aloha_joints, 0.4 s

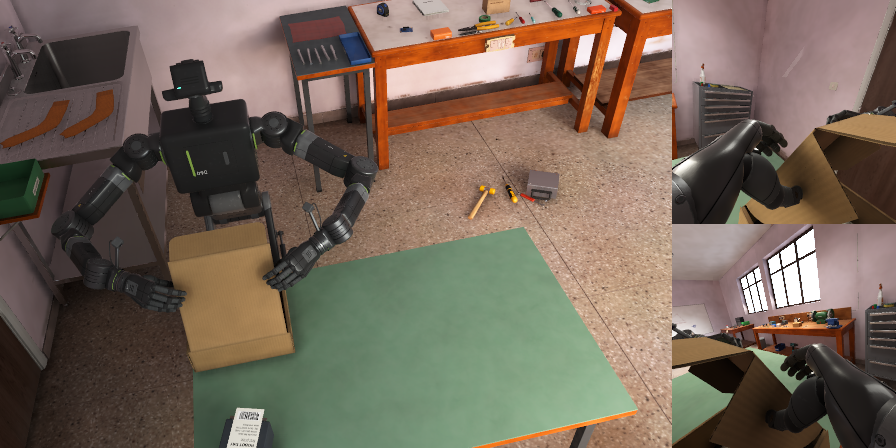R joints 62 47 -53 86 124 -42 -4, 560 -118 274, -12 83 -55, 87 36 35, 61, tips 15 9 125, 21 85 126, 4 85 126, -13 85 122, -28 87 109. L joints 63 52 -55 86 129 -42 -7, 557 148 276, -9 -83 -55, -88 33 -35, 61, tips 15 -9 124, 21 -84 126, 4 -85 125, -13 -85 122, -28 -88 109. Torso joints 289. Base. Camera 1712 236 1499, -73 7 -68, 17 98 -8
[1.097, 0.906, -0.953, 1.506, 2.249, -0.725, -0.131, 0.63, 0.015, -0.009, 0.124, 0.021, -0.084, 0.126, 0.004, -0.085, 0.125, -0.013, -0.085, 0.122, -0.028, -0.088, 0.109, 1.089, 0.829, -0.925, 1.495, 2.165, -0.738, -0.078, 0.64, 0.015, 0.009, 0.125, 0.021, 0.085, 0.126, 0.004, 0.085, 0.126, -0.013, 0.085, 0.122, -0.028, 0.087, 0.109, 0.289, 0.000, 0.000, 0.000]

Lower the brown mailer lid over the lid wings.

[1.032, 0.944, -0.920, 1.582, 2.252, -0.664, -0.184, 0.51, 0.015, -0.021, 0.123, 0.021, -0.078, 0.125, 0.004, -0.080, 0.125, -0.013, -0.078, 0.122, -0.028, -0.079, 0.109, 1.039, 0.850, -0.895, 1.546, 2.166, -0.702, -0.142, 0.62, 0.015, 0.010, 0.125, 0.021, 0.085, 0.126, 0.004, 0.084, 0.126, -0.013, 0.085, 0.122, -0.027, 0.087, 0.109, 0.288, 0.000, 0.000, 0.000]
